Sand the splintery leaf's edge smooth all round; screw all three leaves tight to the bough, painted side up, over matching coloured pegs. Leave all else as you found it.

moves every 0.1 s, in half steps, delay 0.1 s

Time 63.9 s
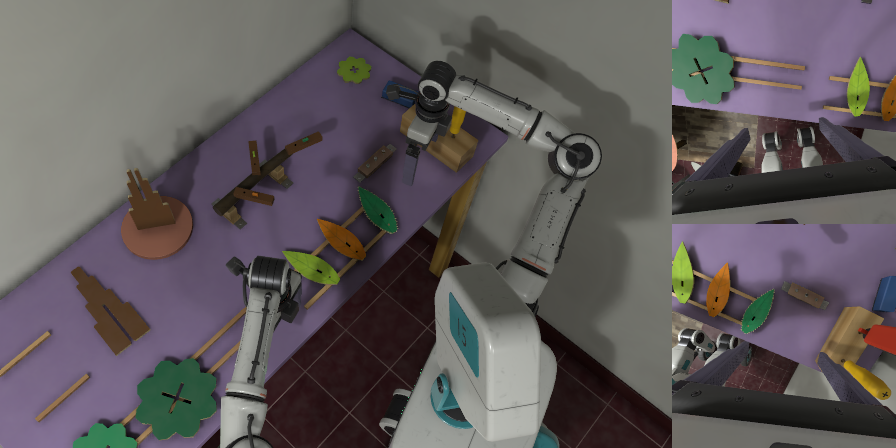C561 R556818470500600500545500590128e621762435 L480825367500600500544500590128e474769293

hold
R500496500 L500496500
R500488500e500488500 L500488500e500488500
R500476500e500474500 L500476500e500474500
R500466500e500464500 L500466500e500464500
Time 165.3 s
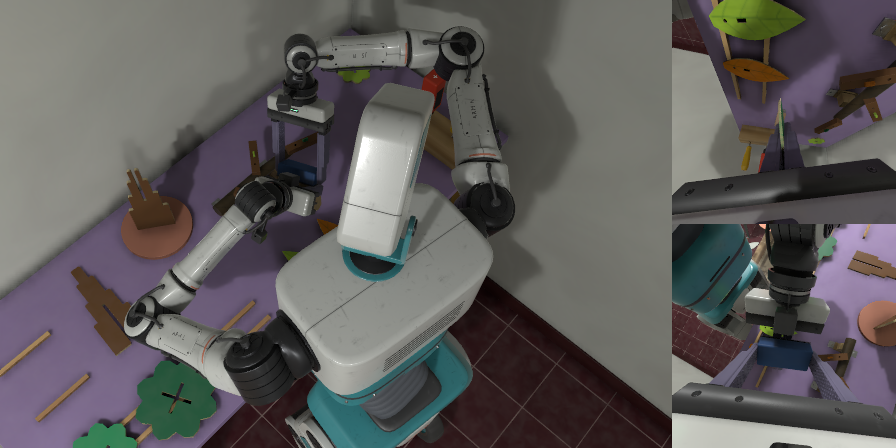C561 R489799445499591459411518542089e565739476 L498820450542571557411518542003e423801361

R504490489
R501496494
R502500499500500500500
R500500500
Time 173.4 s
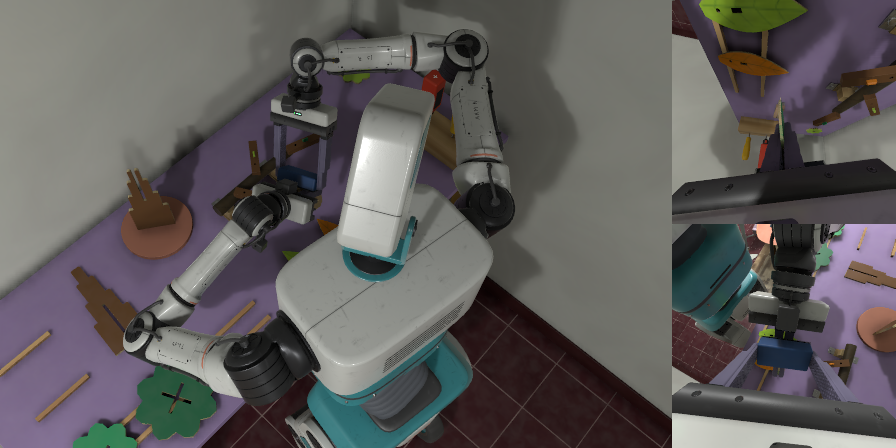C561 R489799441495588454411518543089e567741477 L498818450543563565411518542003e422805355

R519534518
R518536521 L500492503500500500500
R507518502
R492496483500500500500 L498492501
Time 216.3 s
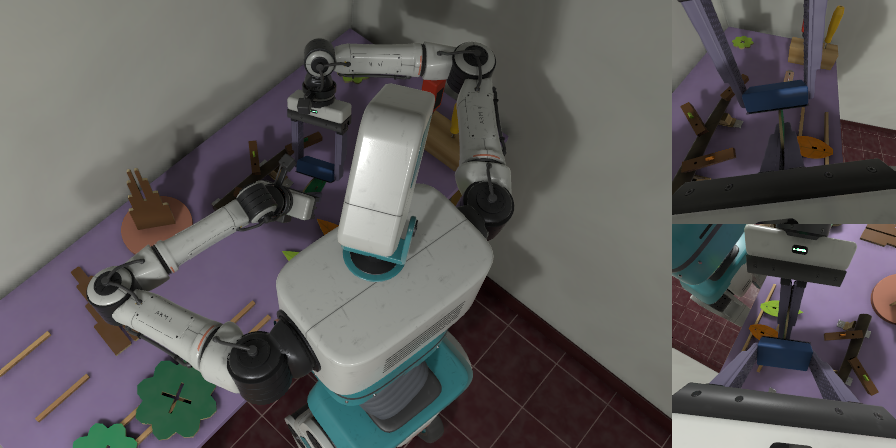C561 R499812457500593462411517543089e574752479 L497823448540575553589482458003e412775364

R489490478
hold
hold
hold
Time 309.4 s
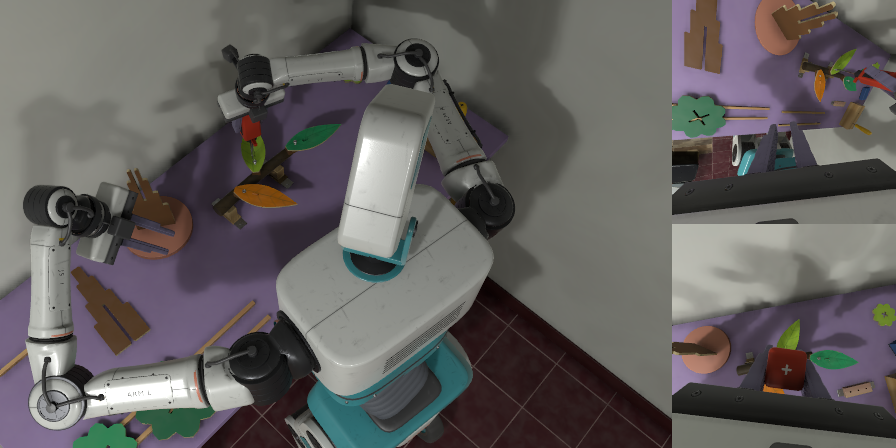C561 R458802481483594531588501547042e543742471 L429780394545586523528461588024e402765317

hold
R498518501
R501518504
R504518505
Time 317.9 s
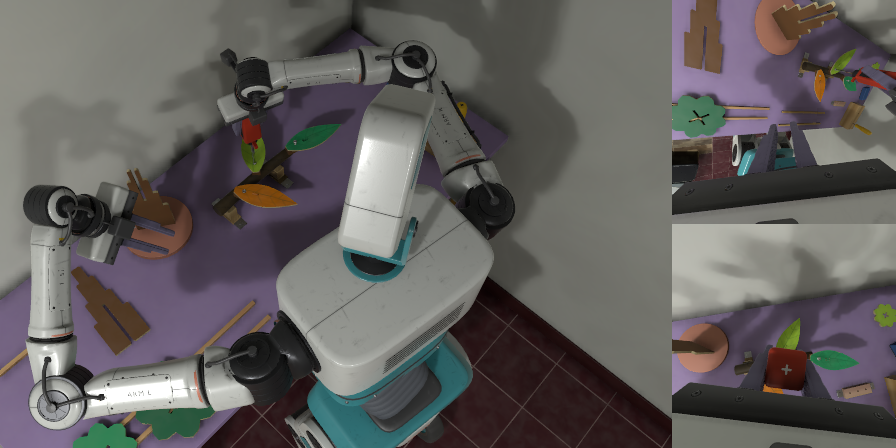C561 R457804481484594530588500548042e542743471 L429780394545586523528461588024e402765317

R500486500
R500462500
R500442500
R500436500
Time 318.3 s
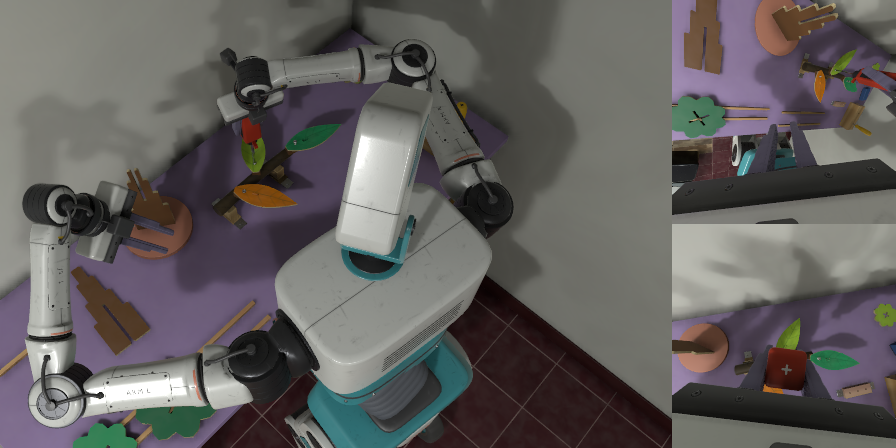C561 R457804481484594529588500548042e543743471 L428781395546586523528462588024e402765317

hold
hold
hold
hold
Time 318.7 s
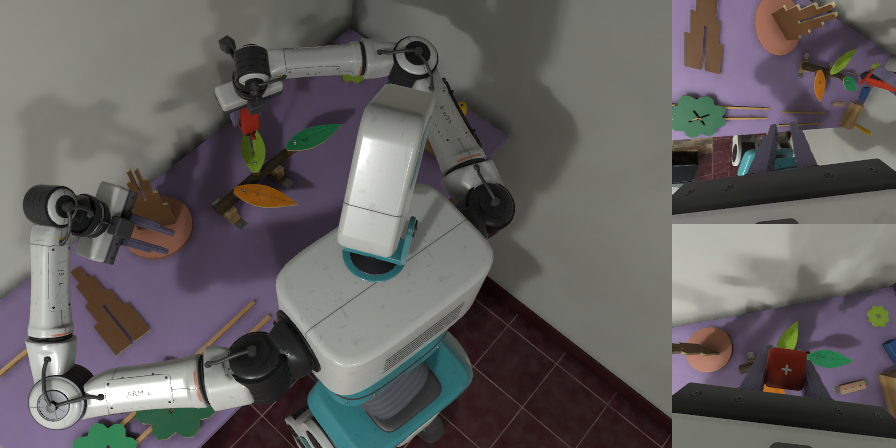C561 R457796481484594530588500547042e542739470 L428781395545586523528461588024e402765317

R502498496
R502498496
R502500496
hold
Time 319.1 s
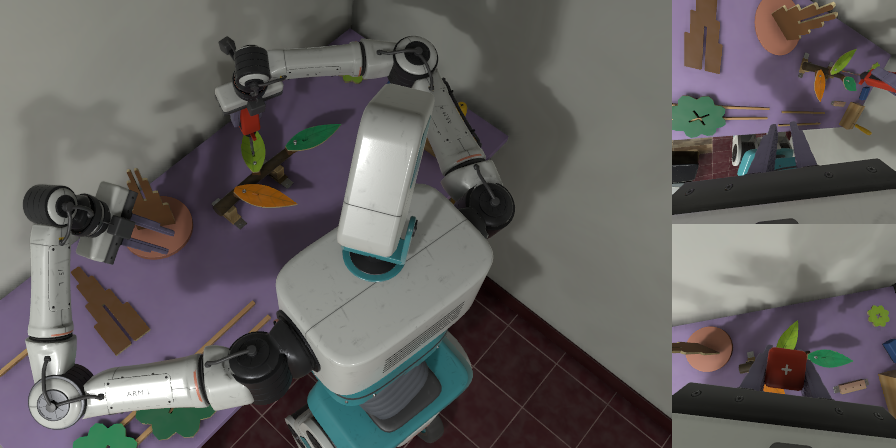C561 R457796481484594530588500547042e542739470 L429781395545586523528461588024e402765317

hold
hold
hold
R527490520
R558482541
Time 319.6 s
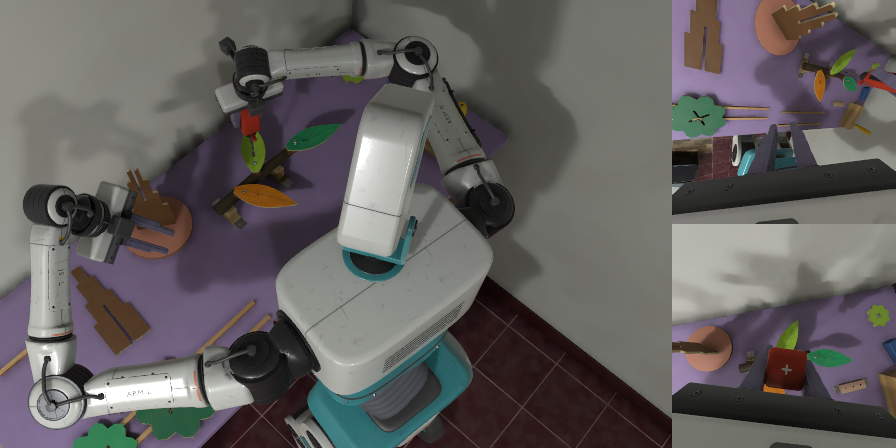C561 R458796481484594530588500547042e543739470 L429781395545586523528461588024e402765317

R584480559
R591490564500502500500
R574510552
R550526533
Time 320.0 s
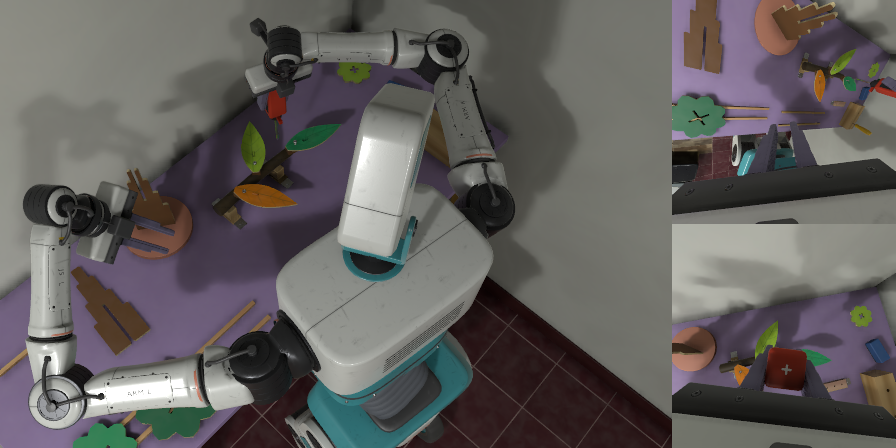C561 R474793492483594530589501547042e560740475 L429780395545586523528461588024e402765317

R525522516
Re507494500
hold
hold
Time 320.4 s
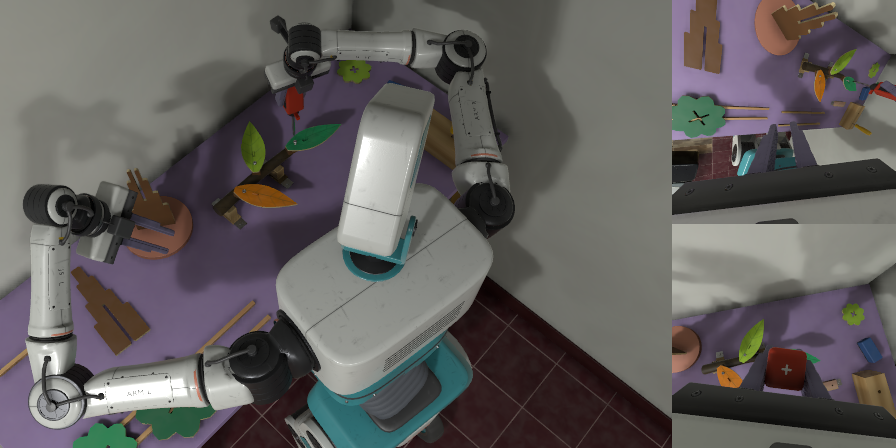C561 R481798497484594530589500546042e566742477 L429780395545586523528461588024e402765317

hold
hold
R498498501
R498498504
hold
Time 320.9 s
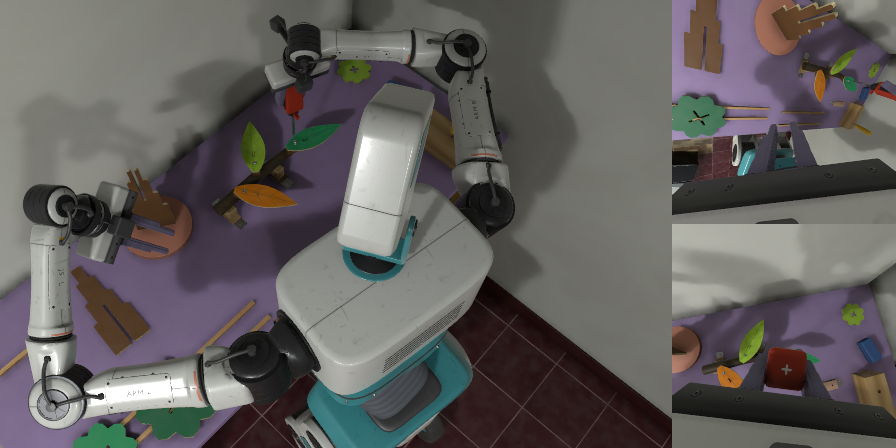C561 R481797497484594530589500546042e566741477 L429781395545586523528461588024e402765317

hold
hold
R503508490
R506518485
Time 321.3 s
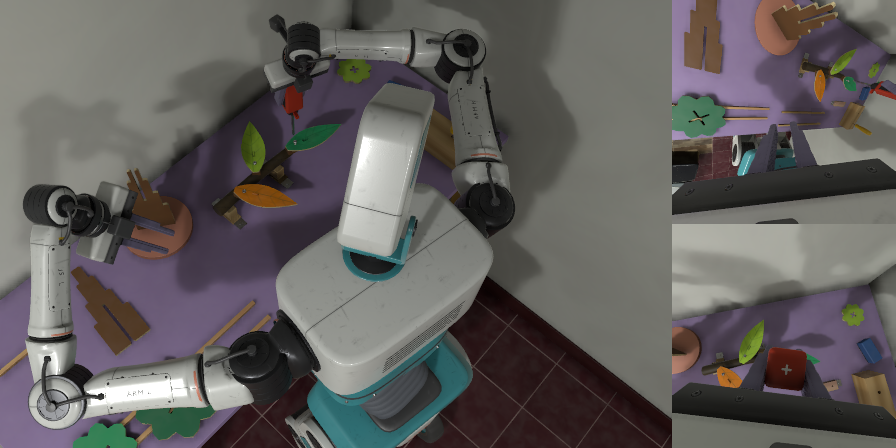C561 R480798498484594531589500546042e566741477 L429781395545586523528461588024e402765317

R506516491
R502508496
R500506500
R500506500
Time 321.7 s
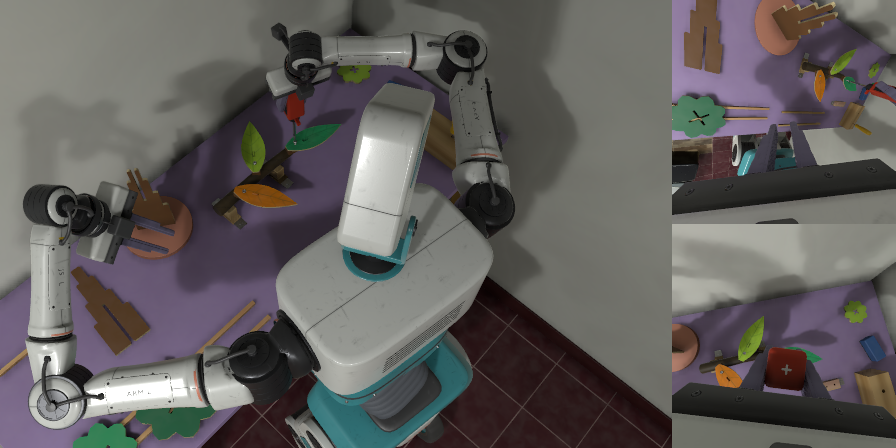C561 R481801496484594530589500546042e567742477 L429781395545586523528461588024e402765317

R500504500
hold
hold
R499508498
R500514497
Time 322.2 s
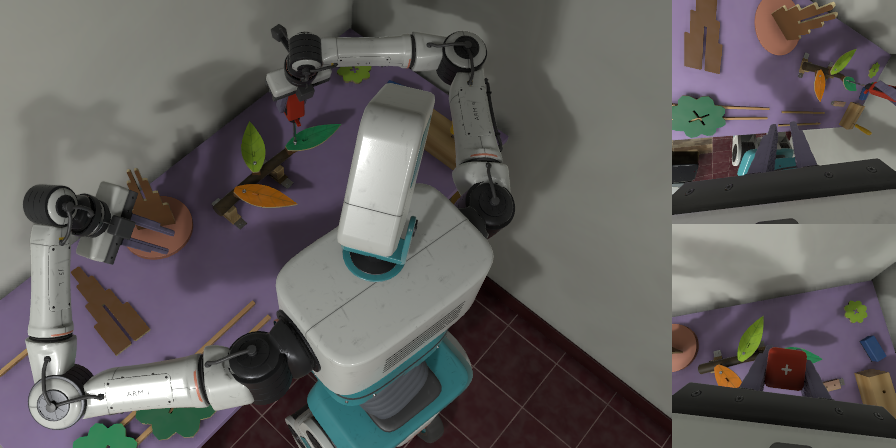C561 R481802496484594531589500546042e567743477 L429781395545586523528461588024e402765317

R502516499
hold
R500518500
hold
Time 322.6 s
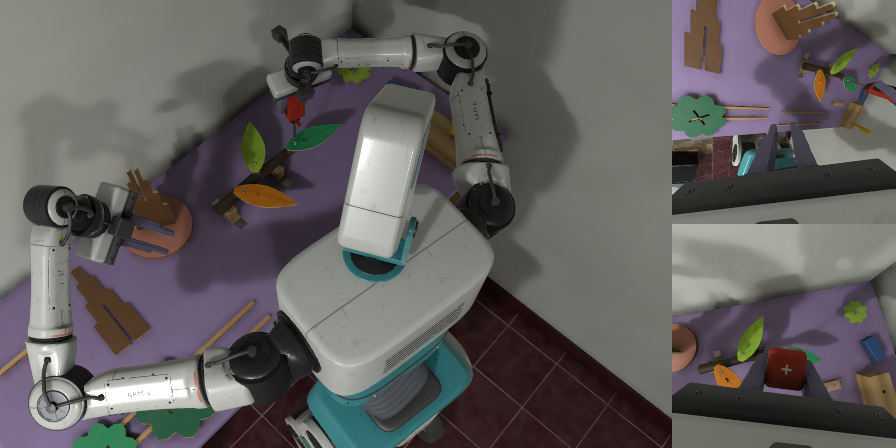C561 R481802496484594531589500546042e567743477 L429780394545586523528461588024e402765317

hold
R500518500
hold
R500518500
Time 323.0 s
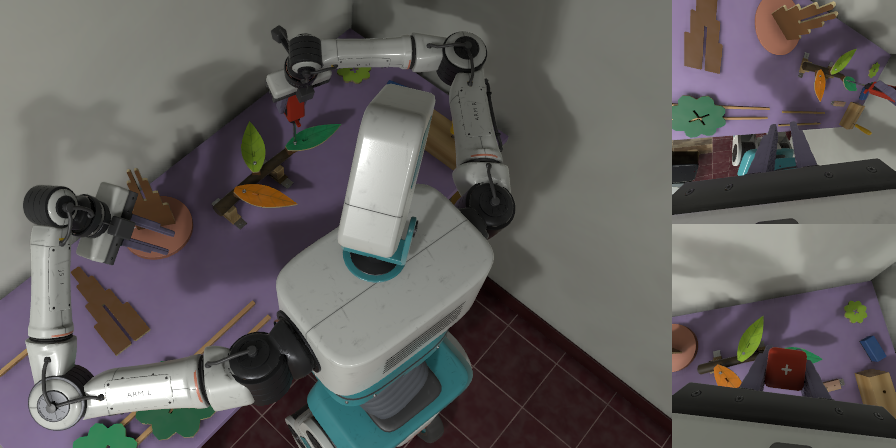C561 R481802496484594531589500546042e567743477 L429781394545586523528461588024e402765317

hold
hold
R500518500
hold
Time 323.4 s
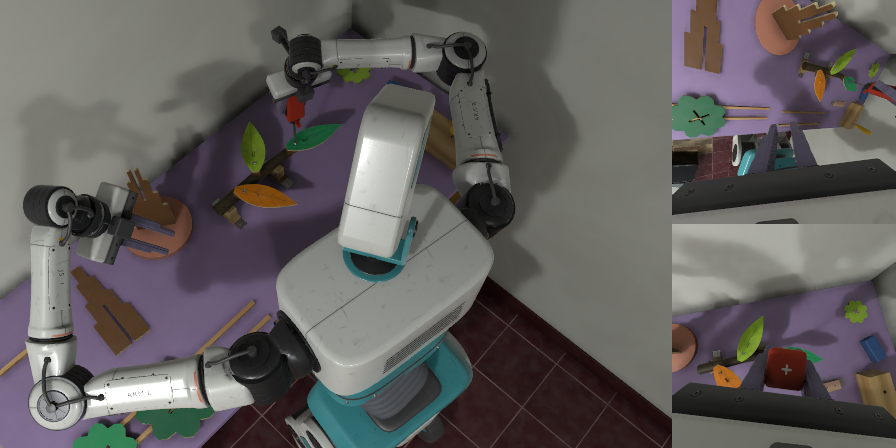C561 R481803496484594531589500546042e567743477 L429780394545586523528461588024e402765317

hold
hold
R500516500
R500516500
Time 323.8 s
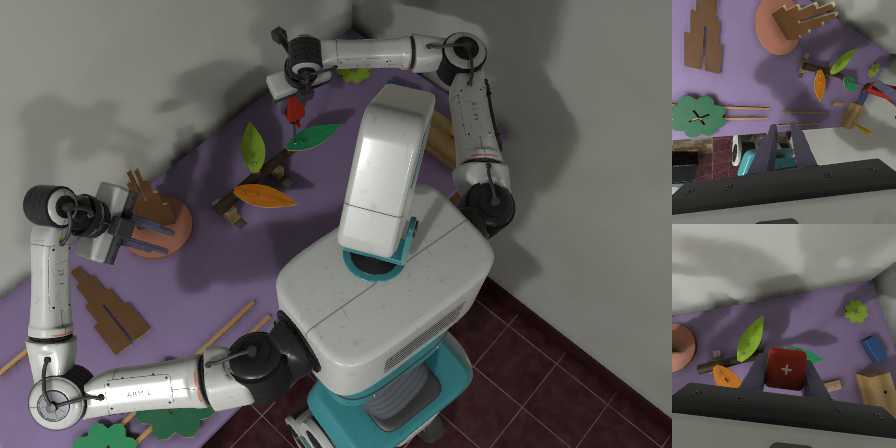C561 R481803496484594531589500546042e567744478 L429780394545586523528461588024e402765317

R500516500
R500516500
hold
R502516499
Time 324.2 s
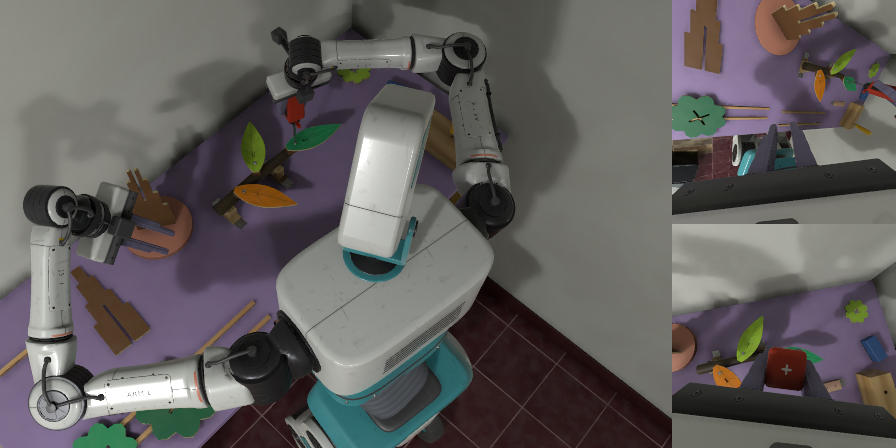C561 R481803496484594531589500546042e567744478 L429780394545586523528461588024e402765317

hold
R500516500
R500516500
R500516500
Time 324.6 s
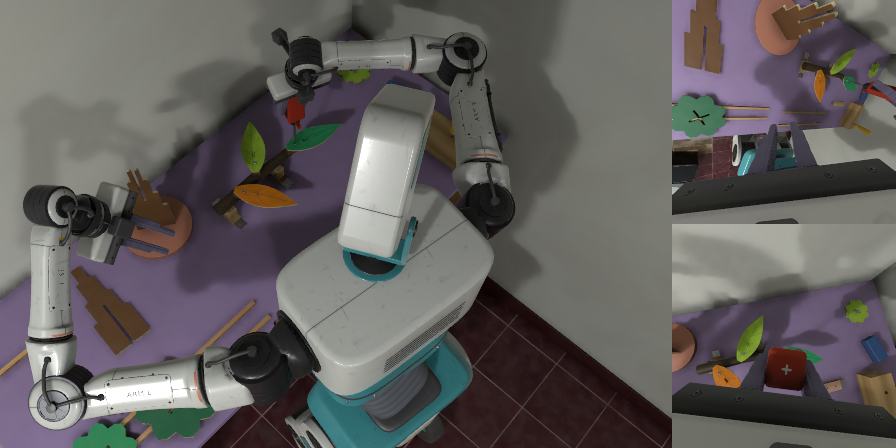C561 R481804496484594531589500546042e567744478 L429780394545586523528461588024e402765317

hold
hold
R500514500
hold
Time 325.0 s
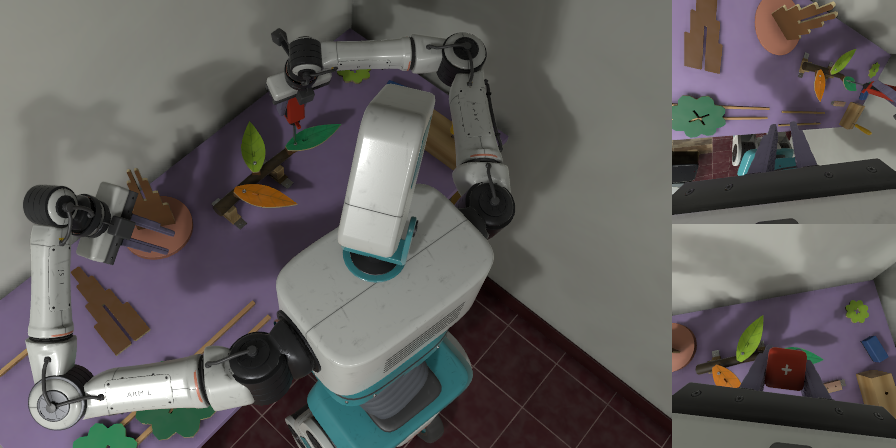C561 R481804496484594531588500547042e567744478 L429780394545586523528461588024e402765317

hold
hold
hold
hold
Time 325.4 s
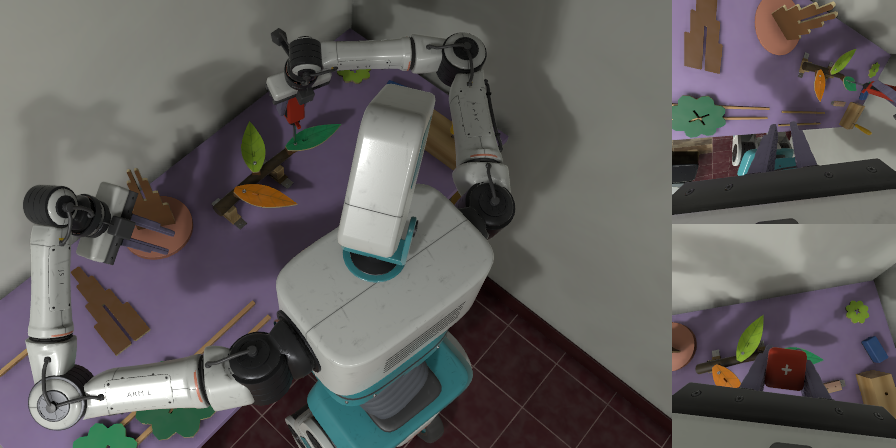C561 R481804496484594531588499547042e567744478 L429780394545586523528461588024e402765317

hold
hold
R502514499498504501500
hold
hold
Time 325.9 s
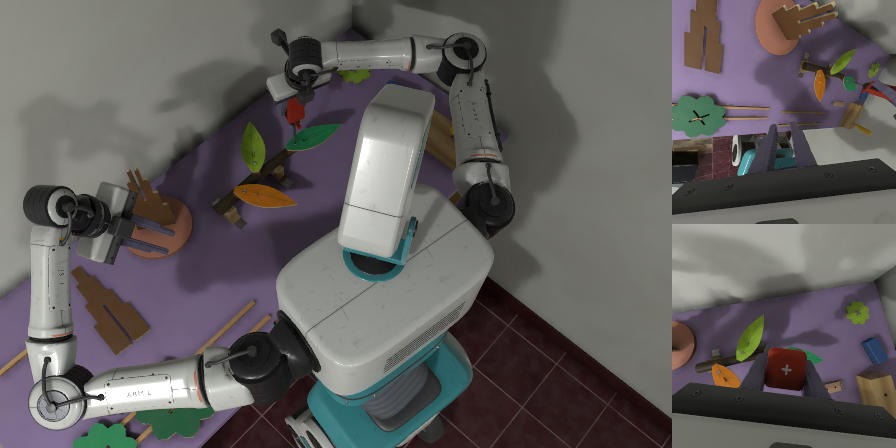C561 R481804496484594531588499548042e567744478 L429780394545586523528461588024e402765317

hold
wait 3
R501502502
R501486502
R500464500
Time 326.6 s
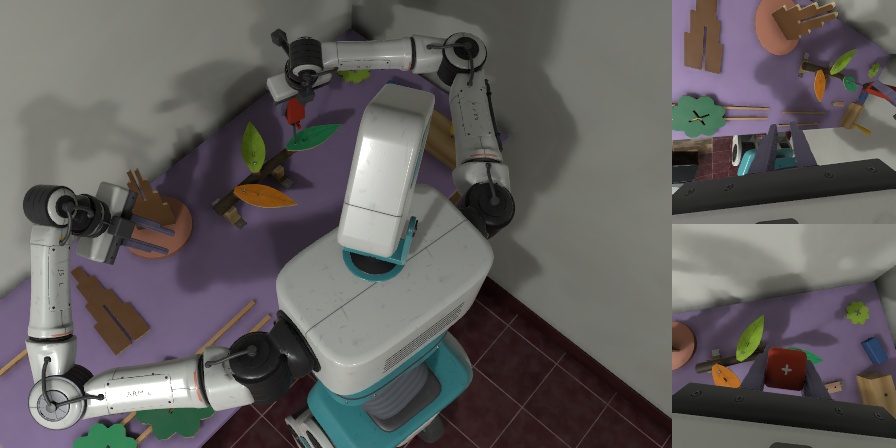C561 R481804496484594531588499548042e567744478 L429781395545586523528461588024e402765317

R502442499
R500436497
hold
hold
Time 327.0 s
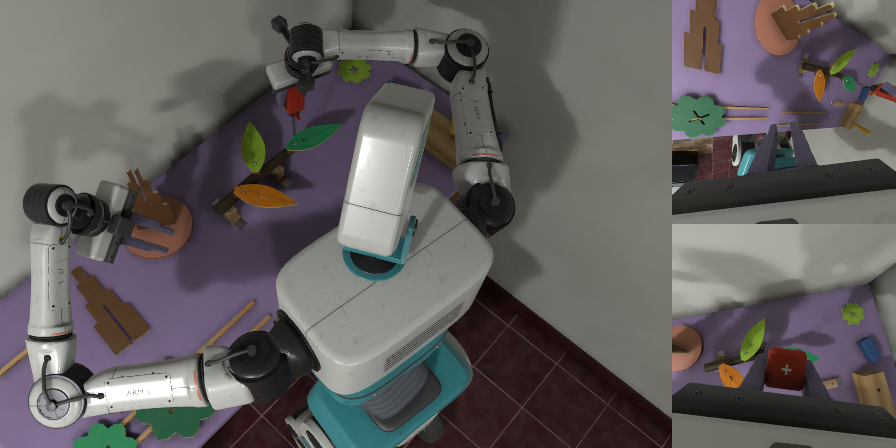C561 R482795495484594530589500546042e567741477 L429780394545586523528461588024e402765317

hold
hold
hold
R500498497
